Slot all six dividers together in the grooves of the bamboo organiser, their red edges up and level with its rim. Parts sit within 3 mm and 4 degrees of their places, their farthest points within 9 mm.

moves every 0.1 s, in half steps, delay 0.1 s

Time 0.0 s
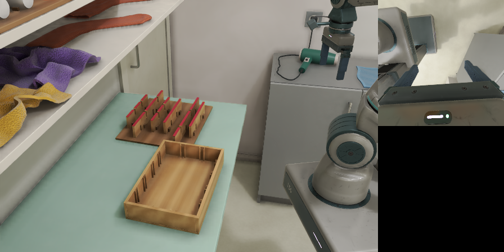C532 R613625522500600500488500599110e640550440

hold
B505500500
B516500500
B526500500
B527500500
B516500500
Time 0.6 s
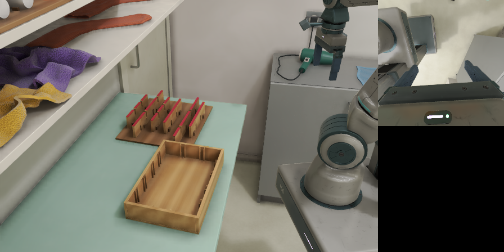C532 R605625521500600500488500599110e634550439

hold
hold
hold
hold
hold
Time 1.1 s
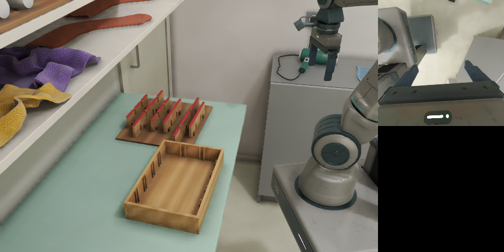C532 R603625521500600500488500599110e630550439

hold
hold
R478506502502510500460
R454512507504520500460
R432516509506528498460
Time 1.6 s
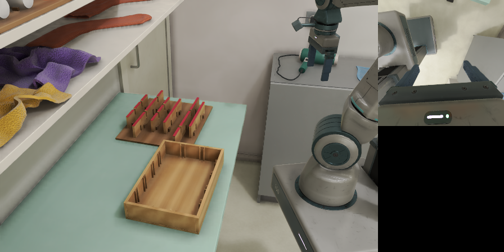C532 R600626522500600501493499600089e629550439

R420520512506532498460
R414522512506536500462
R412522512508538500500
R412522512508538502500
R410522510508538502500
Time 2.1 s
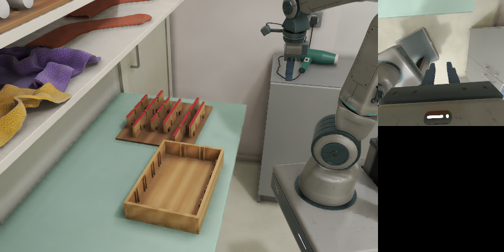C532 R578631525503600507526492596026e613545444

R410522512508538502500
R412522512508536504500
R412522512510536504500
R412522510510538504500
R412522510508538504500
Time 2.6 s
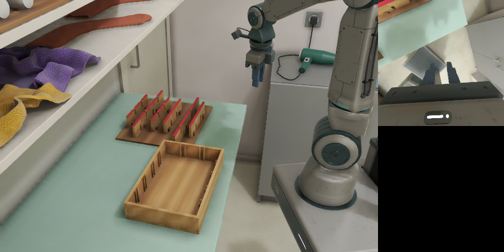C532 R554637528505599514557486581026e595543450

R412522512508538504500
R412522512510538506500
R412522512510536506500
R412520510510536506500
R412522512510536506500
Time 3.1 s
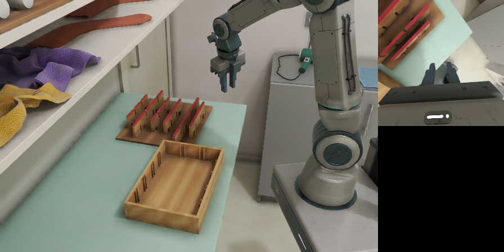C532 R530643531507598521582483554026e574545455

R412522512510536508500
R412522512510536508500
R412522510510536508500
R412522510510536510500
R414522512510536510500
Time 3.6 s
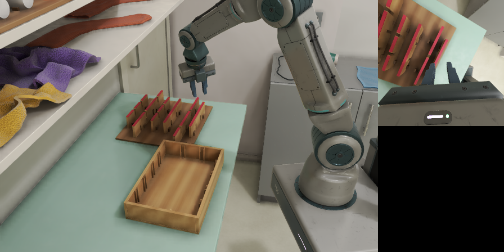C532 R506649535509596528596485522026e553553457

R414522512510536510500
R412522512510536510500
R414522512510536510500
R418522510510532510500
R426520509510530510500
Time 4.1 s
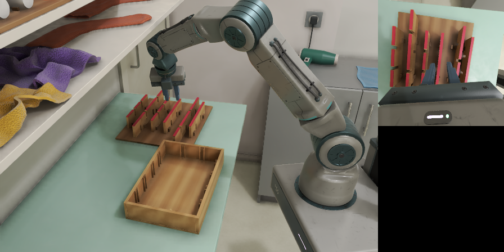C532 R483655538511594533599493487026e532566457

R442514507508524508500
R458510505506516506500
R478504504504508504500
hold
hold
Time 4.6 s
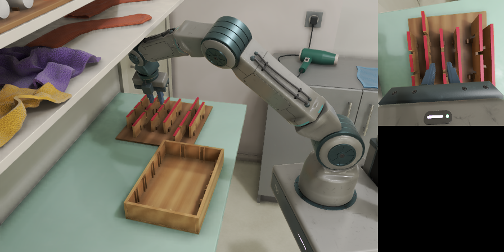C532 R471658540512592537596500471026e522576457

hold
R508520508
R514540516502500502500
R514552516
R508552510
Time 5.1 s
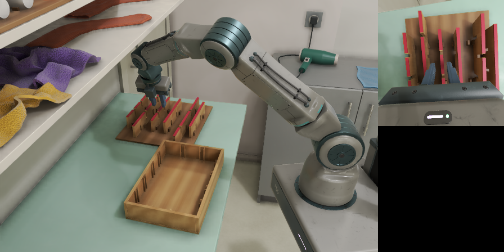C532 R473663542511592538596501471026e521577458

R504548504
R500538502500502500500
R500522500
R500506500500500500500
hold
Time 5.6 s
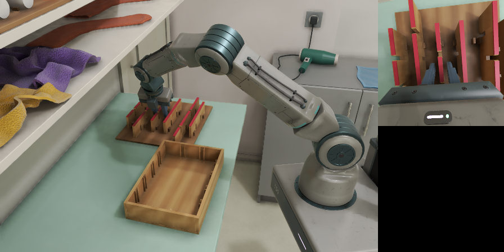C532 R473673543511592538595501470026e518581460

hold
R498500500500500500474
hold
hold
hold
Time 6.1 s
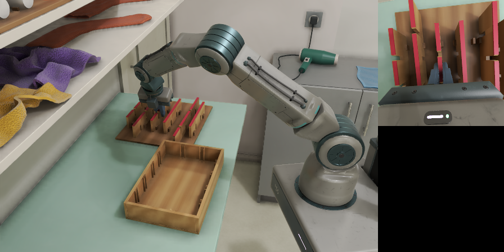C532 R473673543511592538595501470007e518581460

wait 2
R500496500
R500476498
R500454498
R500442500
R502442500
R504454492500496500500
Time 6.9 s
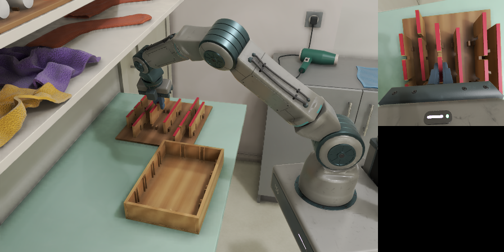C532 R473663543511592538595501470007e520578459

R506470482500490500500
R507482466500482500500
R509488452500474500500
R513492440500468500500
R515496434500464500500
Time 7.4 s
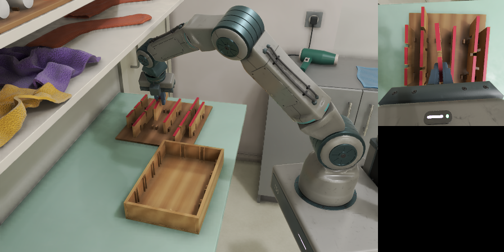C532 R475657536506592539599501483007e527569454

R517498432500464498500
R515500430500464498500
R515500430500464500500
R517498432498464500500
R517498432498464500500
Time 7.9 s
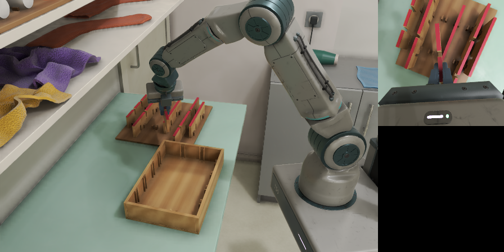C532 R479656517493592539599500517007e541558445

R515500432500462500500
R515500430500462500500
R517498430500464500500
R517498430500464500500
R515500430500464498500
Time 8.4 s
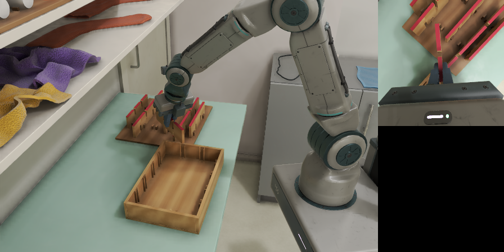C532 R483656496479592533585500553007e556550442

R517500432500464498500
R517500430498464500500
R517500430498464500500
R517500430500464500500
R517500430500464500500
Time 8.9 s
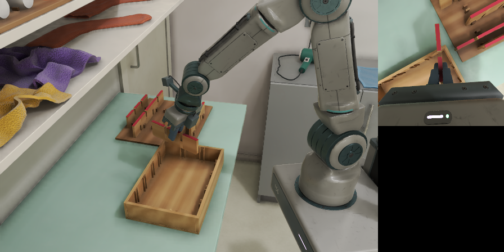C532 R487656477469592524562500578007e569546442

R517498430500464500500
R517500434500466498500
R515500440498468498500
R511500452498476500500
R509502466500482500500
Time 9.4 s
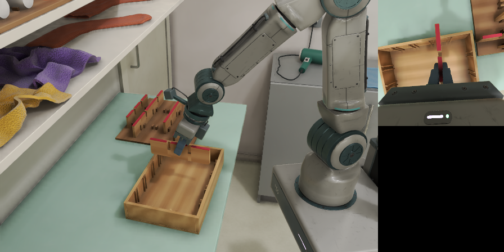C532 R491656459464592513535500594007e578544443

R504502482
hold
hold
hold
hold
R500512498500500504500
